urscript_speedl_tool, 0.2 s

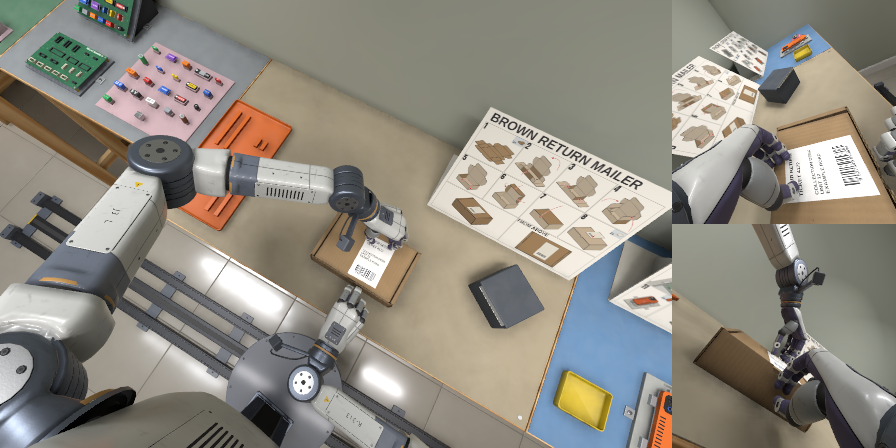R 54 799 73, 38 70 60, 37 -71 60, 7, tips 15 36 124, 23 59 125, 6 59 124, -10 40 66, -21 39 59. L 130 759 198, -1 99 -10, -98 1 20, 31, tips 15 -23 124, 21 -69 125, 4 -70 125, -12 -71 122, -28 -73 109. Base. Camera 1645, 2 95 31, 100 -2 0

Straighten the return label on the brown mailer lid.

speedl(in_tool([0.000, 0.001, 0.004, 0.00, 0.00, 0.00]), a=5) # right
rq_move(228) # right
set_thumb([-0.004, -0.048, 0.020]) # right
set_index([0.005, 0.013, 0.013]) # right
set_middle([0.000, 0.016, 0.010]) # right
set_ring([-0.005, 0.001, 0.008]) # right
set_little([0.000, 0.000, 0.000]) # right
speedl(in_tool([0.068, 0.023, 0.007, 0.00, 0.00, 0.00]), a=5) # left
rq_move(156) # left
set_thumb([0.000, 0.000, 0.000]) # left
set_index([0.000, 0.000, 0.000]) # left
set_middle([0.000, 0.000, 0.000]) # left
set_ring([0.000, 0.000, 0.000]) # left
set_little([0.000, 0.000, 0.000]) # left
set_base([0.000, 0.000, 0.00])
